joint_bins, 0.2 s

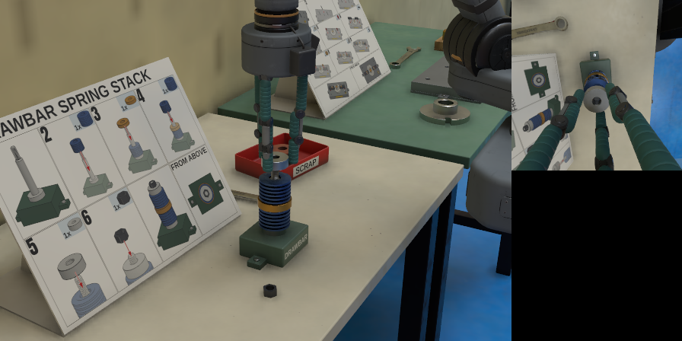R joints 24 -71 22 102 -18 66 -97, 441 199 167, 0 0 -100, -81 -59 0, 41. Torso joints 750. Camera -71 1151 631, 45 -79 -41, -87 -50 0

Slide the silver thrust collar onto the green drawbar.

133 122 133 128 130 122 131 3 128
